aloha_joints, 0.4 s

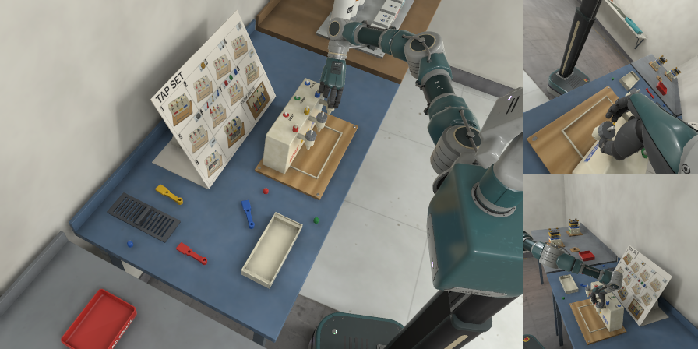R joints 88 87 -118 47 137 -95 -137, 286 -629 981, 0 0 -100, 2 100 0, 39, tips 15 20 124, 24 74 125, 6 74 125, -10 40 66, -21 39 60. Torso joints 799. Base. Camera 469 510 2042, 1 -60 -80, -99 -11 7
[1.542, 1.519, -2.059, 0.813, 2.396, -1.662, -2.393, 0.41, 0.015, 0.020, 0.124, 0.024, 0.074, 0.125, 0.006, 0.074, 0.125, -0.010, 0.040, 0.066, -0.021, 0.039, 0.060, 0.799, 0.000, 0.000, 0.000]

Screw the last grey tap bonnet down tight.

[1.530, 1.403, -2.038, 0.818, 2.061, -1.833, -2.913, 0.31, 0.015, 0.025, 0.124, 0.023, 0.070, 0.125, 0.006, 0.069, 0.125, -0.010, 0.040, 0.066, -0.021, 0.039, 0.060, 0.799, 0.000, 0.000, -0.001]
